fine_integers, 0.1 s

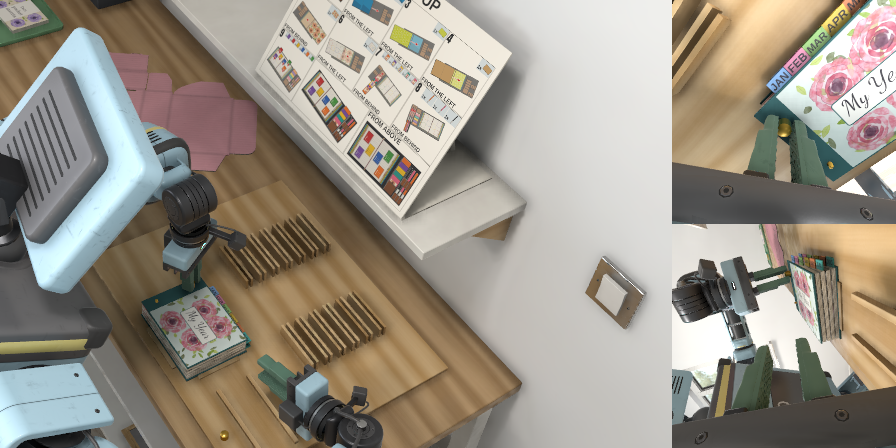R 451 -211 114, -17 97 -15, 0 -15 -99, 24. L 456 53 64, 0 0 -100, -85 -52 -1, 13. Base. Camera -64 -922 1380, 45 53 -72, 82 -57 10
45068,-21094,11391,-17201,-1229,1460,2399,45577,5338,6361,-27381,15294,-42,1310,0,0,0

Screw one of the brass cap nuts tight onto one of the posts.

45079,-21102,11402,-17201,-1230,1460,2399,45580,5342,6265,-27260,15514,-39,1033,4,4,0
